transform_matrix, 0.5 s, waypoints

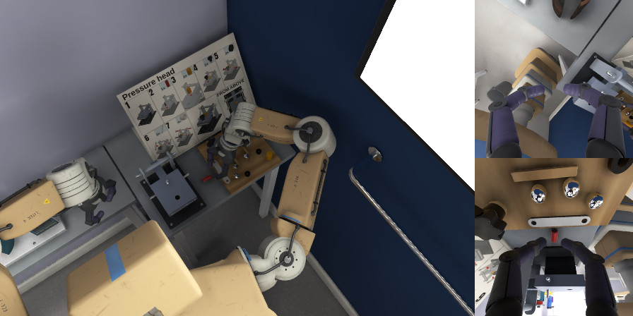R 412 -256 871, -4 42 -91, -100 -7 1, 23, tips 0 -20 146, 0 20 147. L 366 75 1025, 0 0 -100, 70 -71 -1, 27, tips 0 22 130, 0 -21 131. Base. Camera -80 -124 2080, 38 -17 -91, -41 -91 0
right matrix: 0.063 -0.997 -0.036 0.412 -0.906 -0.072 0.417 -0.256 -0.419 0.006 -0.908 0.871; gripper: 0.023; thumb: 0.000 -0.020 0.146; index: 0.000 0.020 0.147
left matrix: 0.711 0.703 -0.005 0.366 0.703 -0.711 0.004 0.075 0.000 -0.006 -1.000 1.025; gripper: 0.027; thumb: 0.000 0.022 0.130; index: 0.000 -0.021 0.131
base: 0.000 0.000 0.000

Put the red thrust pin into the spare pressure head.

right matrix: 0.064 -0.997 -0.033 0.410 -0.902 -0.072 0.425 -0.239 -0.426 0.003 -0.905 0.833
left matrix: 0.711 0.703 -0.005 0.367 0.703 -0.711 0.004 0.075 0.000 -0.007 -1.000 1.025
